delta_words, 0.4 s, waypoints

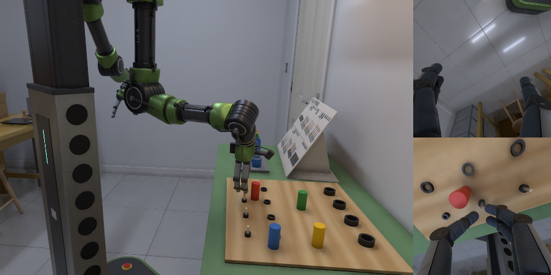R 119 372 818, -1 100 0, -34 0 -94, 10, tips 0 -14 145, 12 13 147, -12 13 147. L -491 335 1744, 0 100 0, -70 0 -71, 126, tips 0 75 145, 12 -74 147, -12 -74 147. Base. Camera 433, 1 26 97, 100 -2 0

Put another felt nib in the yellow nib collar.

R down 24 tipaway 0 close 2t500501500i500499500m500499500 L tipaway 0 B500500500
